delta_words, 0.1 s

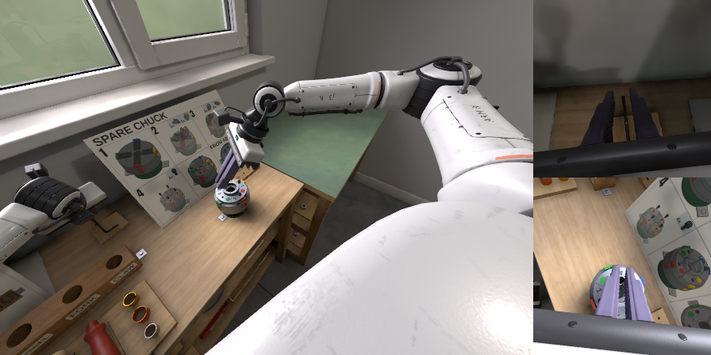R -127 366 343, -52 85 -10, -37 -11 92, 9. L -540 457 294, -54 77 34, 53 0 85, 24. Base. Camera 506, 0 71 70, 100 0 0

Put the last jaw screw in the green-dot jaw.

R left 6 down 8 near 14 tipnear 9 ccw 7 tipleft 4 close 9 L right 0 B500500500
